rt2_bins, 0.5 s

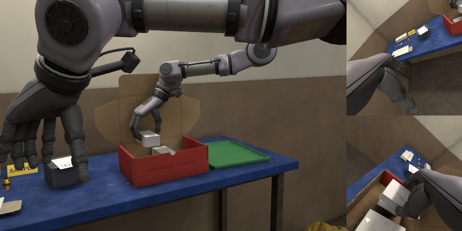R 499 -181 143, 0 0 -100, 84 55 0, 47, tips 15 15 124, 23 77 125, 5 77 125, -13 77 122, -34 74 109. L 500 380 233, 0 0 -100, -87 50 0, 96, tips 15 12 123, 26 -105 124, 5 -106 125, -16 -106 122, -40 -102 103. Base. Camera 277 741 367, 14 -98 -16, -99 -13 -3

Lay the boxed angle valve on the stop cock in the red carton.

0 133 131 128 128 128 128 170 127 128 128 129 128 129 128 128 128 128 128 128 128 128 128 128 128 128 128 128 128 0 128 128 128 128 128 128 128 128 128 128 128 128 128 128 128 128 128 128
